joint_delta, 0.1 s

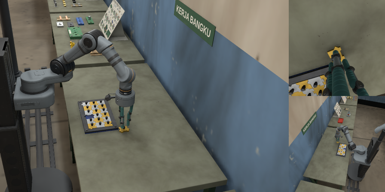R joints -12 54 39 95 -14 54 -84, 512 -232 40, 0 1 -100, 47 -88 -1, 29. Torso joints 760. Base. Camera 218 -1612 1074, 24 82 -52, 97 -24 6

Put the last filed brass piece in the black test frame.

R497503513503505482505494 B500500500
